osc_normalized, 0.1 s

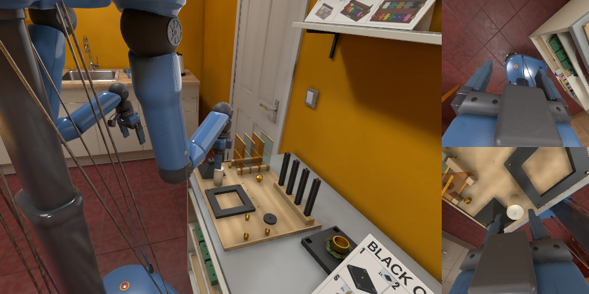R 444 -140 124, 0 0 -100, -90 -44 0, 54. L 302 239 157, 21 2 -98, 10 -99 0, 94. Base. Camera -258 -640 671, 72 51 -48, 60 -79 6

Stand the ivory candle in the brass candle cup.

[0.000, 0.000, 0.000, 0.000, 0.000, 0.000, -0.15, 0.000, 0.000, 0.000, 0.000, 0.000, 0.000, -1.00, 0.000, 0.000, 0.000]
